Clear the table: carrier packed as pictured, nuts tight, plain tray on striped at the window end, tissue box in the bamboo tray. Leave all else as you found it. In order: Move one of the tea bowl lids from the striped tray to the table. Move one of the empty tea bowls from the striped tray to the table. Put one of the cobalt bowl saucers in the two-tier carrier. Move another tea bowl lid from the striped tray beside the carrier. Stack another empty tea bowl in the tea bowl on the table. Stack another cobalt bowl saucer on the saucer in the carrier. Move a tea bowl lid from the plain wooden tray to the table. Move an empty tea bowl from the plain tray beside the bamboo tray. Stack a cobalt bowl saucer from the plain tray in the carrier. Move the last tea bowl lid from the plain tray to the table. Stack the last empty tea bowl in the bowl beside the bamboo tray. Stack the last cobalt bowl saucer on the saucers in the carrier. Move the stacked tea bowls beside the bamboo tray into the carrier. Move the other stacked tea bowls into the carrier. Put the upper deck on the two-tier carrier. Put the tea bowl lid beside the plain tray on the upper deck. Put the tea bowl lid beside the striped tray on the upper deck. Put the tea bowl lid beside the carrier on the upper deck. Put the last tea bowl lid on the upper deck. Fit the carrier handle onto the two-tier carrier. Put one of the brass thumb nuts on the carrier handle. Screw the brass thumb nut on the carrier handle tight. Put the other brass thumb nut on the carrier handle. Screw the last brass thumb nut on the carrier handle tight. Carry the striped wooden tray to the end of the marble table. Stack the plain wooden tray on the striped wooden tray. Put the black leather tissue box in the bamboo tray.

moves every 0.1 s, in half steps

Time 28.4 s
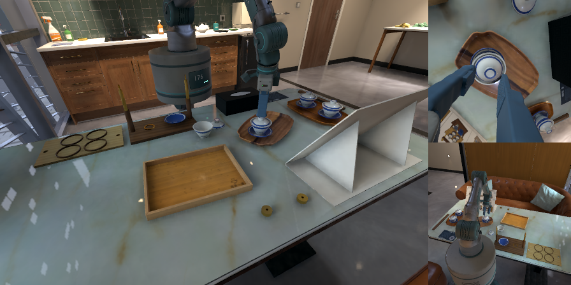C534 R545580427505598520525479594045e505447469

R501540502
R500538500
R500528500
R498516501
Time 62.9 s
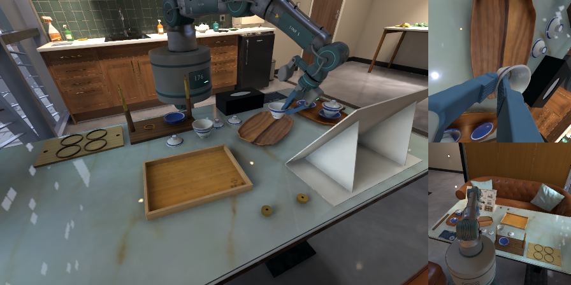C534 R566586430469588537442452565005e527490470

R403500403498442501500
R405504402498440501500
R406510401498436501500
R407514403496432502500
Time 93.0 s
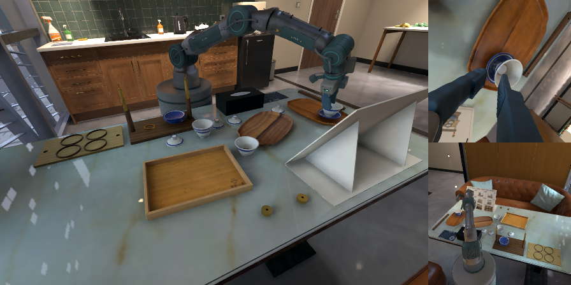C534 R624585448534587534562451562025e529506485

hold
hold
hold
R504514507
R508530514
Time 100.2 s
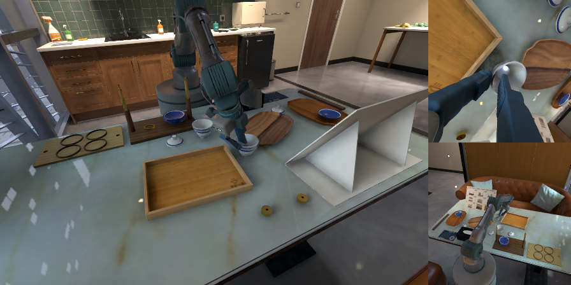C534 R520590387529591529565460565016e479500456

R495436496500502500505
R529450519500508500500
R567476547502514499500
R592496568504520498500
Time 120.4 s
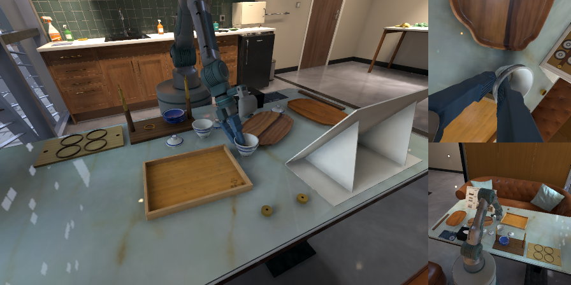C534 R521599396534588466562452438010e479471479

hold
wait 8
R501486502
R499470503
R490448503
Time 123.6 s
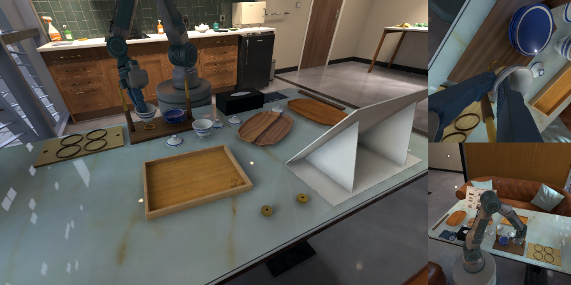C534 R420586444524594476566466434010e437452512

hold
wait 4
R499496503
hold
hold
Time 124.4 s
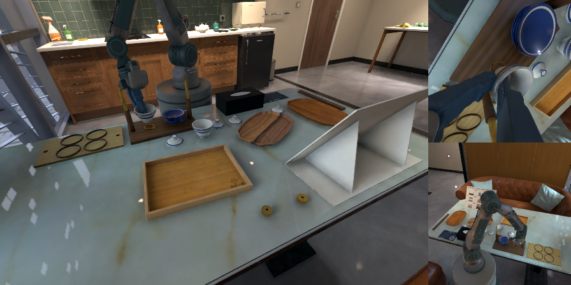C534 R420587445524594476567466434010e437452512

hold
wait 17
R500514504
R501530506
R500534504
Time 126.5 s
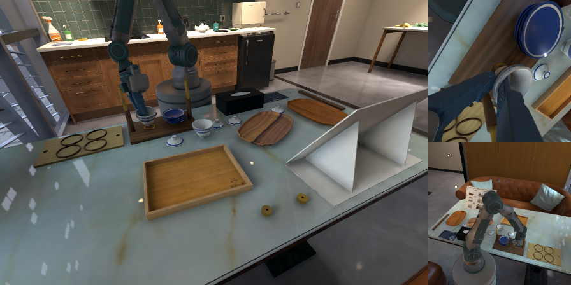C534 R420591445524594476567466434010e435453509

R502526504
R504512500
R508502498497500499500
R504502500491500491500
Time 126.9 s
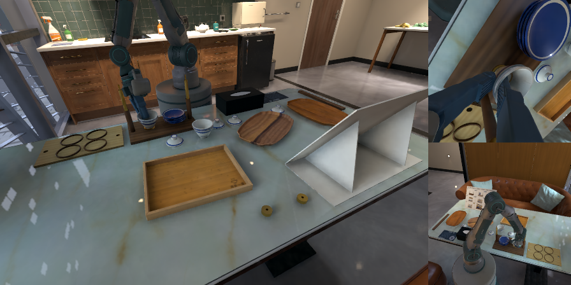C534 R421594444524594475566465434010e434455506

R497504504485500485500
R496506505484500484500
R496504505490500490500
R500500504495500496500
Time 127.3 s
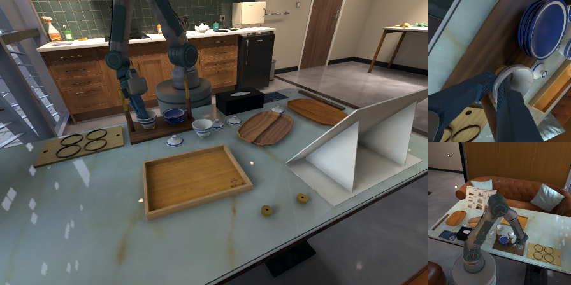C534 R420596445534588466562452438010e428457506

hold
R501498502500500500500
hold
hold
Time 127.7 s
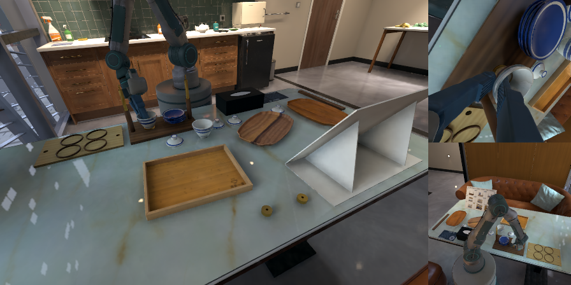C534 R420596445534588466562452438010e428457506

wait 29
R501498502500500500513
hold
hold
hold
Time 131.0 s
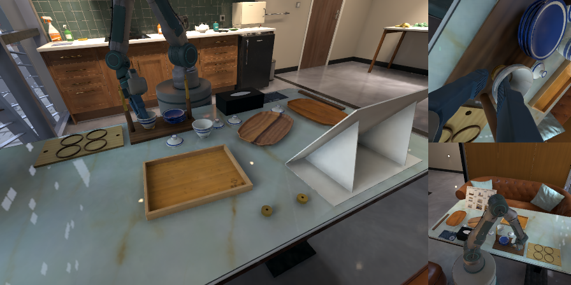C534 R420596445534588466562452438023e428457505

hold
R498490505
R493480508
R487462514
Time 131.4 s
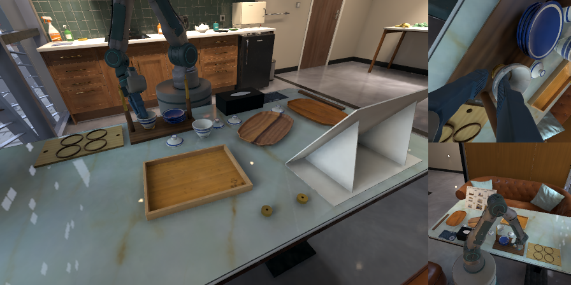C534 R419593446534588466562452438023e428456507

R485446518
R497436515500498500500
R515436506500494500508
R556452485500484500500
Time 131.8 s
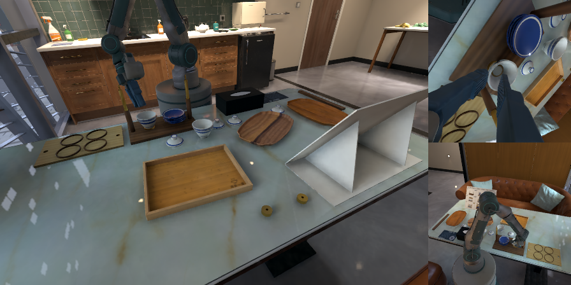C534 R420580448534588467564452440023e435451517

R594472468500474500500
R616488458501470497500
R621494458499468498500
R619504459499468498500
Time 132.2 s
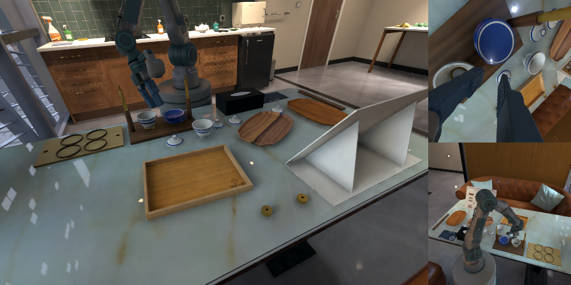C534 R445578439540588476576453456031e443450514

R618514462498470496500
R616522461498470496500
R612528463498472496500
R590524469499478498500
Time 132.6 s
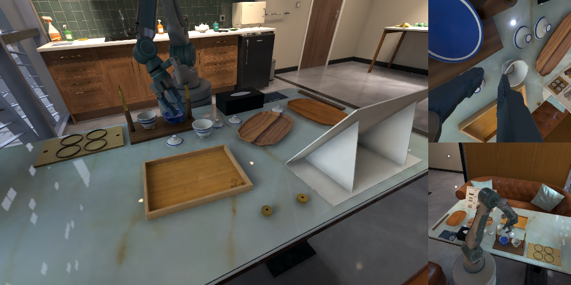C534 R469584430545588485583452472031e449454502

R560516480499484498500
R530506492
R511502499498498496500
hold
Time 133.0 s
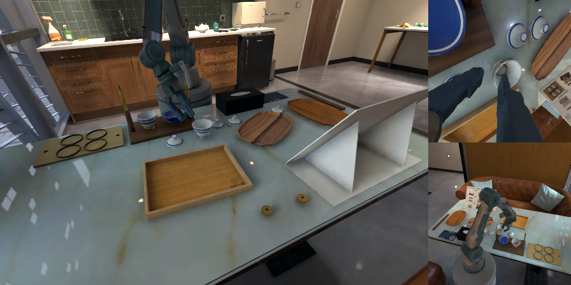C534 R475585428547587487584451477031e451456497

hold
R506510499500500500500
R511524496
R517536493
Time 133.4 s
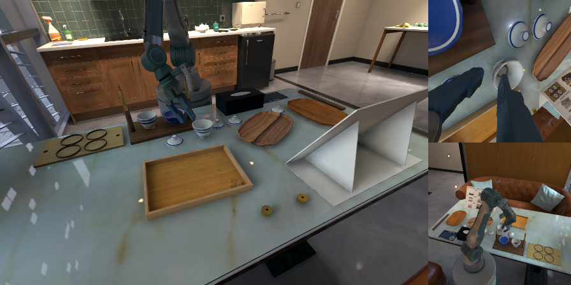C534 R476589427547587488584451477031e451458495

R519542497
R517538498
R511530499
R507520501
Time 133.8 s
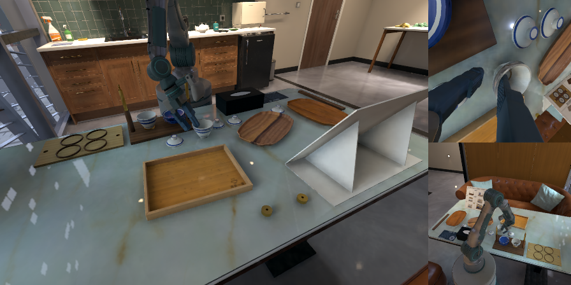C534 R479597426547587488584451477031e452462488

R505512502
hold
R501500502
hold
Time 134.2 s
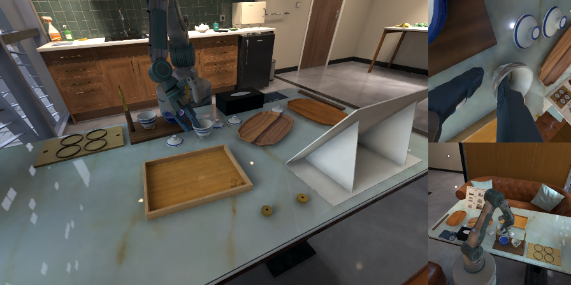C534 R480599426547587487584451477031e453463486

R499498503500500500469
hold
hold
hold
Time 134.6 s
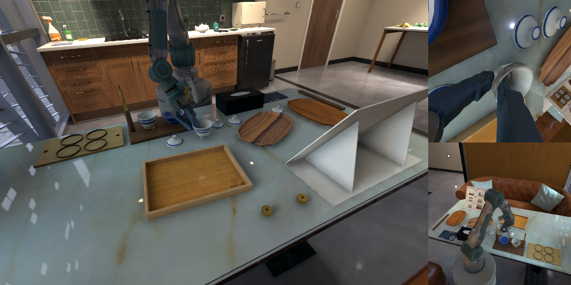C534 R480599426547587488584451477009e453463486

hold
hold
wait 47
R501486502
R499474503
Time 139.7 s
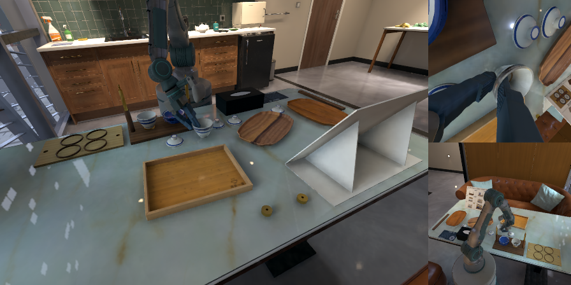C534 R480597426547587488584451477009e453462487

R493456504500502500500
R482442508500504500500
R456438515501510502500
R429442525502516504500
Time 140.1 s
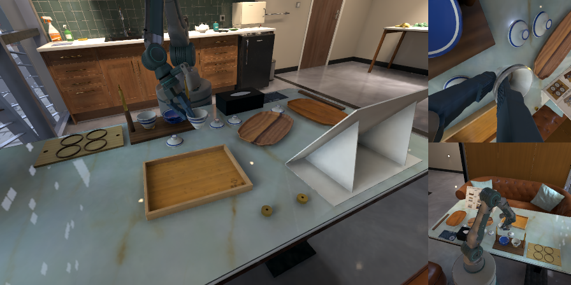C534 R473586428545588485584452472009e452457496

R409446530502520504500
R399448533500524504500
R396448535501524506500
R396448535503524505500
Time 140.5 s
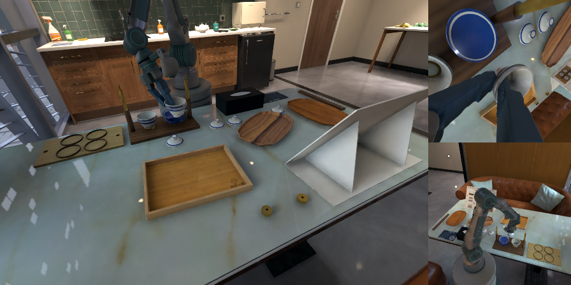C534 R452575435539589479579455458009e447451511

R396454535505526504500
R395464533503526505500
R395488533504526507500
R399510533506528506500
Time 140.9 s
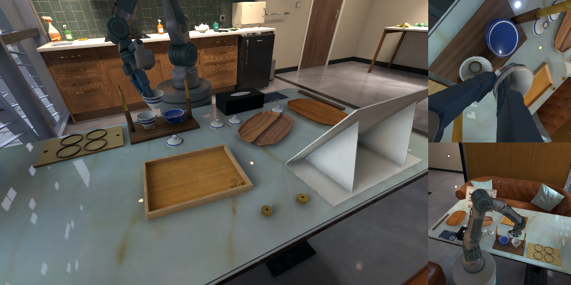C534 R429570442532591474570459442009e444448521

R421520527505522504500
R449516519502516504500
R475508509
hold
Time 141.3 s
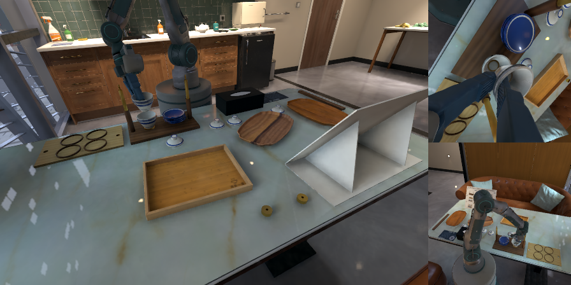C534 R420573445528592473565461435009e441449520

R498498501
hold
R499498503
hold
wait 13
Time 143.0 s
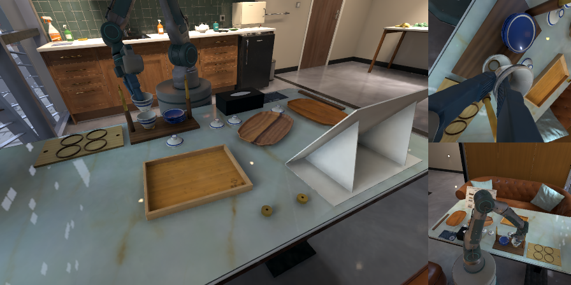C534 R420574445528592473565461435009e441449520

R501514502498502501500
R499532503
R499540503
R499538503
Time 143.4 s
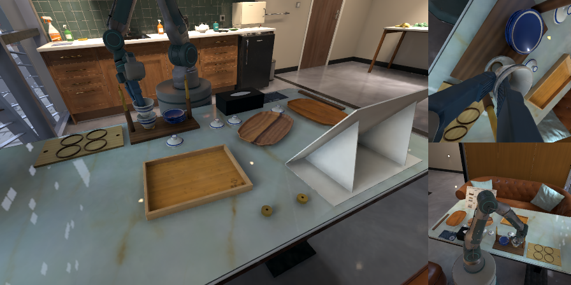C534 R420581445527592472565461435009e438450517

R501534502498500501500
R502528504
R500520504
R499512503500500500513
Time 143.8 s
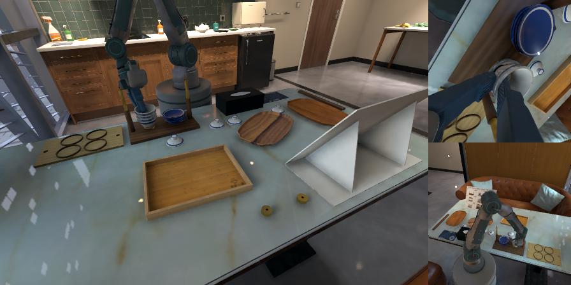C534 R420587445527592472565461435009e435452512

hold
R501498502
hold
hold
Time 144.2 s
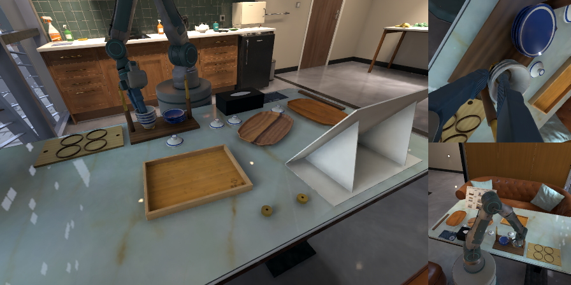C534 R420588445527592472565461435022e435453511

hold
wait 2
R497486504
R493472508
R490452515
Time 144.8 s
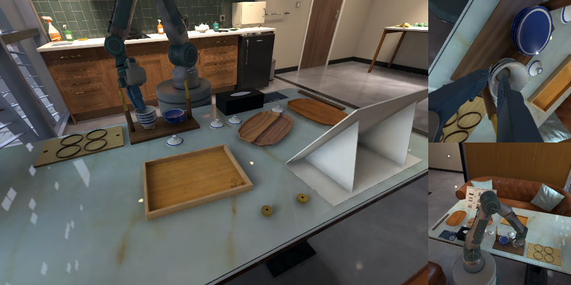C534 R419584446527592472565461435022e436452514

R484440516
R466436512502504504500
R443446504504508507540
R412470489508512510540
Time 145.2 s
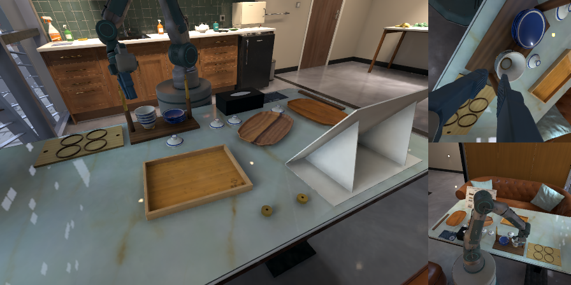C534 R409572448523593472564464432030e440449522

R388500475509518511540
R386528455509520509540
R397542438506520506524
R403552428504522503500
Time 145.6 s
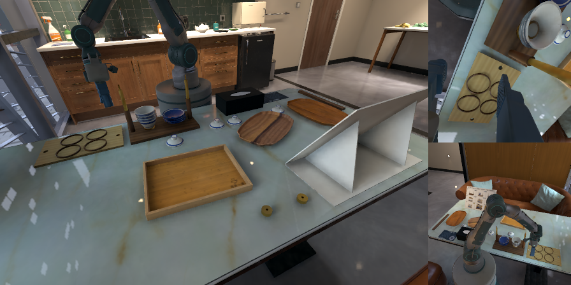C534 R386578437515596475554471421086e427455510

R405554427503522501500
R407554426502520499500
R412552428500520500500
R431540445501516502500
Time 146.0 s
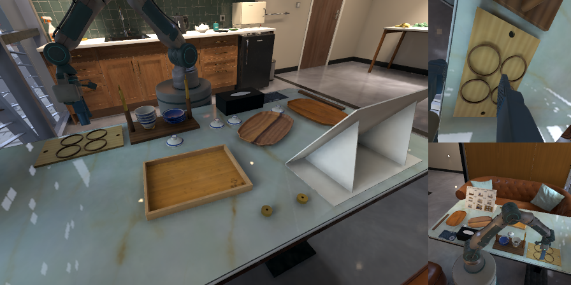C534 R366590422513596476542473413086e412469495

R455526463499510503500
R479510482
R494504494498502501500
hold
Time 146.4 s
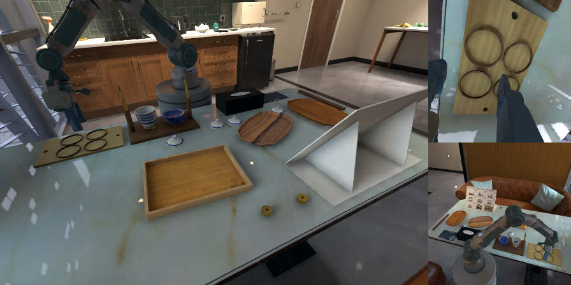C534 R362592418511596476539473412086e408474491

R501498502
R501500502
R499508503
R499520503
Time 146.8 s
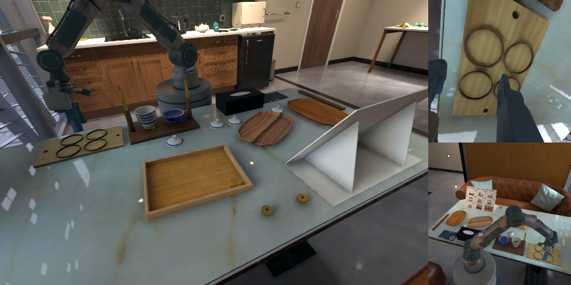C534 R362594418511596475539473412086e407475490

R497534504
R497542504
R497540504
R498530505499502503500
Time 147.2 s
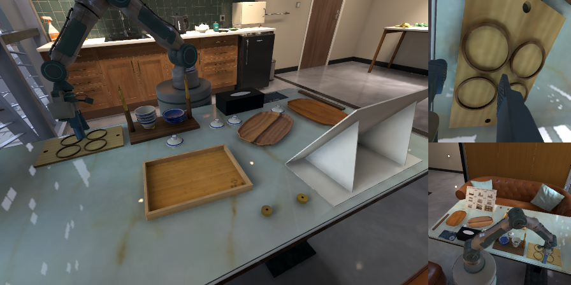C534 R361603419511596475539473412086e404479488

R499518507
R499508507
R498502505
R499500503
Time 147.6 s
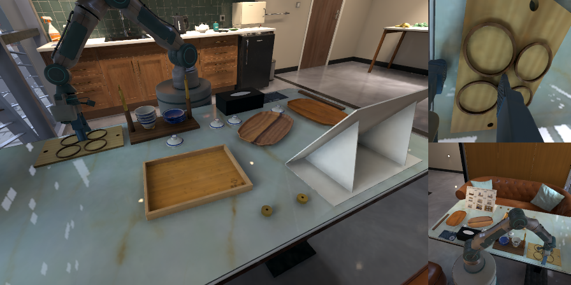C534 R361605420510596475539473412086e404480488

hold
R501498502500500500460
R501496502500500500460
R501496502500500500460
R502500499499498498460
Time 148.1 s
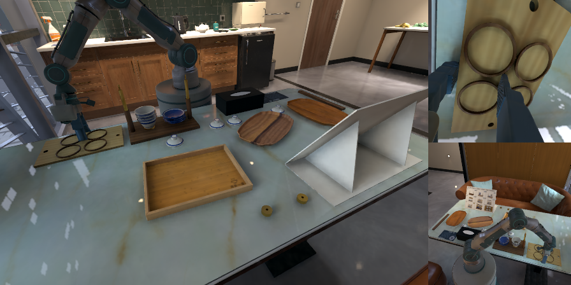C534 R360605420510597476538474411071e404480487

R500500500499498498490
R500500500498500501490
R500500500498500501490
hold
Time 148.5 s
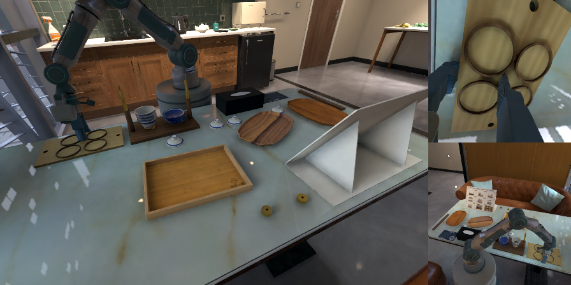C534 R360605420510596476539474412071e404480487

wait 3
R501490502
R501478502
R501458502
R499440503
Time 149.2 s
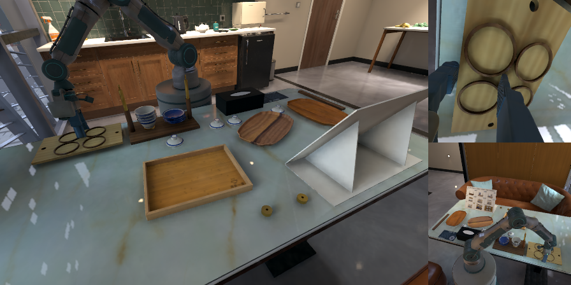C534 R361599420510596476539474412071e405478489

R495416507
R492400511
R489384513
R485374515
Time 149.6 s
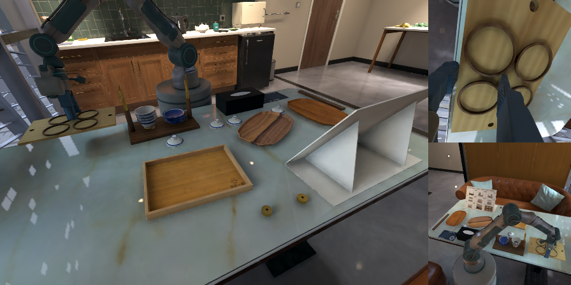C534 R359578422510596475539473412071e410470496

R485370518
R490374519
R505386522
R522398527
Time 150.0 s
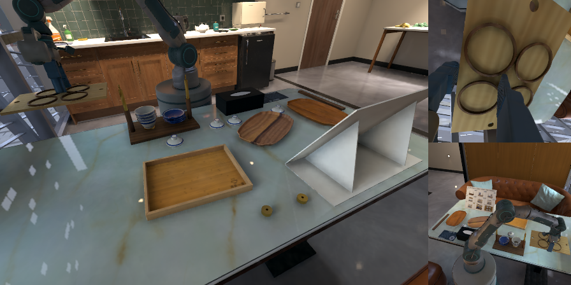C534 R358553426510596475539474412071e416462504

R542418531
R563436536
R587454541
R603468546
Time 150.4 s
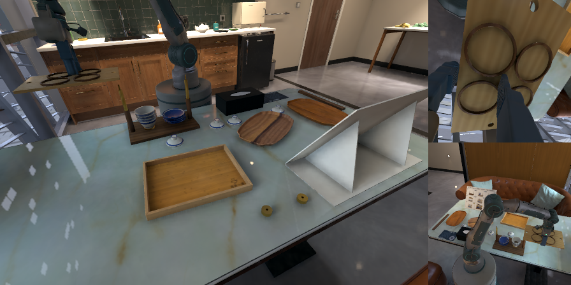C534 R373541434509596475539473412071e428453514

R613482547
R619490546
R622498542
R623504540
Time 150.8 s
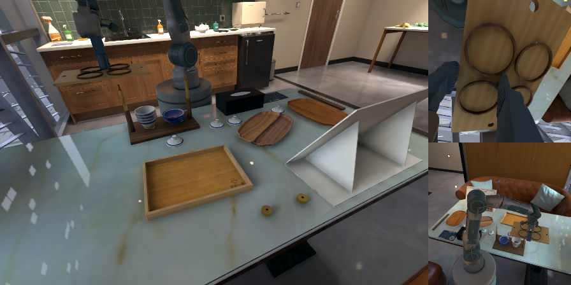C534 R399540443509596475539474412071e445447529

R622512535
R623516532
R624520530
R618520528
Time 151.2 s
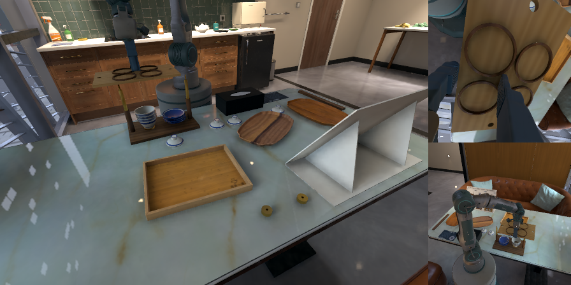C534 R425545449509597475539474412071e456445542

R590516523
R559508515
R527502508
R508498502
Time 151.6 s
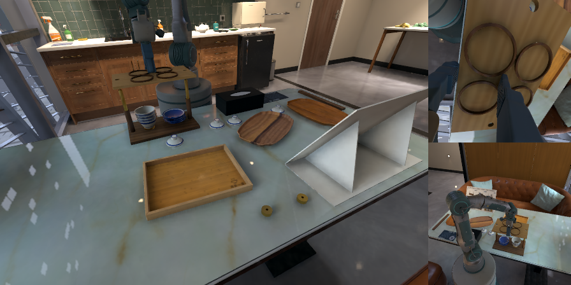C534 R436547451510596475539474412071e458445549

hold
hold
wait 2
R497500504499500498500
R494506506
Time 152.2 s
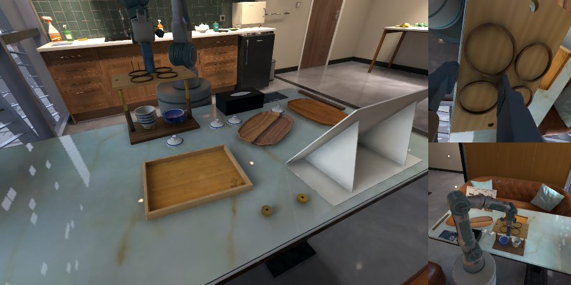C534 R436547451510596475539473412071e458445548

R494514506499500498500
R497520504
R501518502
R501510502
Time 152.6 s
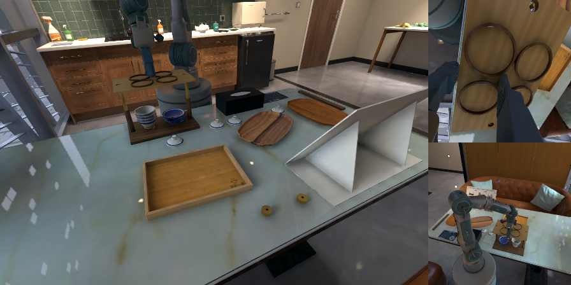C534 R435552451511596475538473412071e457445546

R502502504
R500498504
hold
hold
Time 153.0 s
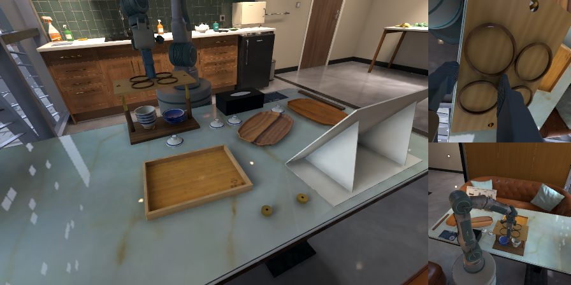C534 R435553451511596475539473412071e457445546

R501500502
R502506504
R502514504
R500520504
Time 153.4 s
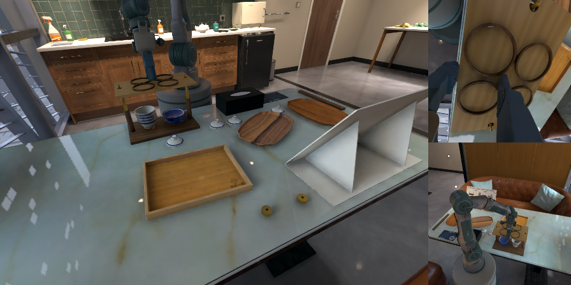C534 R436555451511596475539473412071e457445545

R499534503
R499550503
R499560503
R499560503
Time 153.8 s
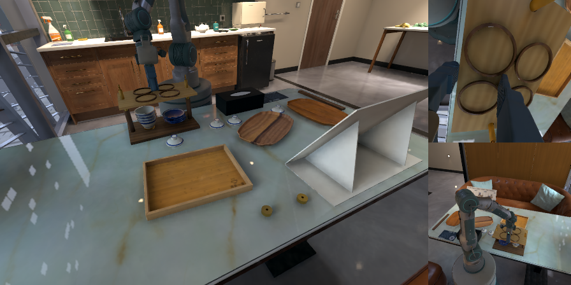C534 R436567451511596475539473412071e454445538

R499550503
R500536504
R502518504
R502508504
